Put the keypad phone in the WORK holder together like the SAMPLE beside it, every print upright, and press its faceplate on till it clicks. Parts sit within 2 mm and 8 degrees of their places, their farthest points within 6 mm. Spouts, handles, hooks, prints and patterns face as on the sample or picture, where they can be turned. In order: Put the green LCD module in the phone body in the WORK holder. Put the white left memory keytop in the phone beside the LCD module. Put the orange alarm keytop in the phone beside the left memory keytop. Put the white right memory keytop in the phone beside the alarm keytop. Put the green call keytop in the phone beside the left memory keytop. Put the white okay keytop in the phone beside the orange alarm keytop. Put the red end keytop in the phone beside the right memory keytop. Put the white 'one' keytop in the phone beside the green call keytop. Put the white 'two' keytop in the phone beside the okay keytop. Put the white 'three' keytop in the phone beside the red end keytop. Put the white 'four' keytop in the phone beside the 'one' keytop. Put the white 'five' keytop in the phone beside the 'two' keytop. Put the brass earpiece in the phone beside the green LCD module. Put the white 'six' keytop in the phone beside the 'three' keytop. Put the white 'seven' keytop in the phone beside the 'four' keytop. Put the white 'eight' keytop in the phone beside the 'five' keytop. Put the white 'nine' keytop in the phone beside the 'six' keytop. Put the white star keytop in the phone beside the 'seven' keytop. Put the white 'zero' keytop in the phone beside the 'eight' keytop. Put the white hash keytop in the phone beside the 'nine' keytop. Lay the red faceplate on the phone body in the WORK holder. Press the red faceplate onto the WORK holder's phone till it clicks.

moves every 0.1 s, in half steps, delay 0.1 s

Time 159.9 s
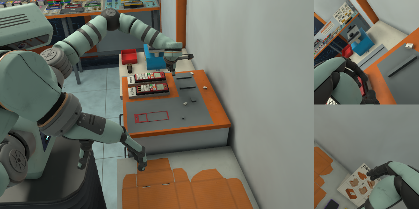C537 R478590330500600500600500502081t513490603i518589604m503590605e406591296 L513674543505600501519500402011t515477591i515444592m505463562e447603536

L563498550499578498500
L563506550499578498500
L560516548501578498500
L552526542501568498500
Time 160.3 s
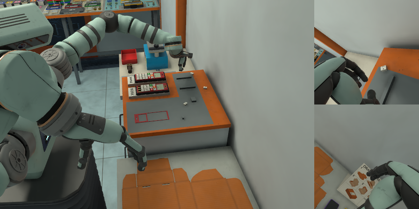C537 R478590330500600500600500502081t513490603i518589604m503590605e406591296 L527674554504600497461499408011t515477591i515444592m505463562e445607540

L542530532499554498500
L526522522499534498500
L513510511499518496500
L503502503
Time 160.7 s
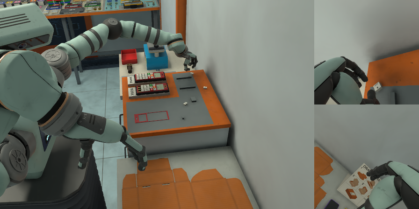C537 R478590330500600500600500502081t513490603i518589604m503590605e406591296 L537680561502600496428499431011t515477591i515444592m505463562e447615540

hold
hold
L498498501
hold
